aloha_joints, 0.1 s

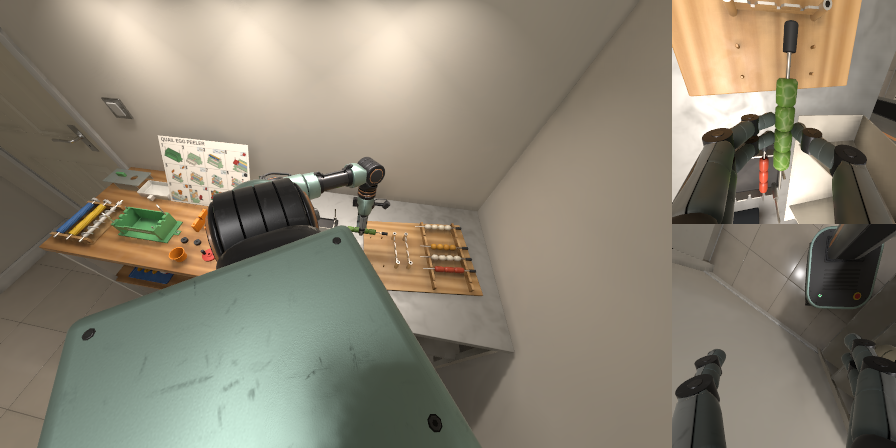R joints -34 6 136 -1 -103 -91, 224 -277 975, -3 -12 -99, -7 99 -12, 126, tips 0 -75 146, 12 74 147, -12 74 147. L joints -4 52 88 63 -93 56, 371 481 984, -13 -19 -97, -52 -82 23, 15, tips 0 16 146, 12 -16 147, -12 -17 146. Torso joints 905. Base. Head 66 52. Camera 82 70 1659, 25 55 -79, 91 -41 0
[-0.063, 0.916, 1.536, 1.102, -1.621, 0.974, 0.12, 0.000, 0.016, 0.146, 0.012, -0.016, 0.147, -0.012, -0.017, 0.146, -0.598, 0.111, 2.371, -0.024, -1.805, -1.580, 1.00, 0.000, -0.075, 0.146, 0.012, 0.074, 0.147, -0.012, 0.074, 0.147, 0.905, 0.000, 0.000, 0.000, 1.149, 0.916]

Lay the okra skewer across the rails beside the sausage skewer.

[-0.181, 1.062, 1.465, 1.294, -1.513, 0.869, 0.01, 0.000, 0.005, 0.141, 0.012, -0.007, 0.144, -0.012, -0.008, 0.144, -0.599, 0.110, 2.371, -0.025, -1.805, -1.580, 1.00, 0.000, -0.075, 0.146, 0.012, 0.074, 0.147, -0.012, 0.074, 0.147, 0.905, 0.000, 0.000, 0.000, 1.146, 0.916]
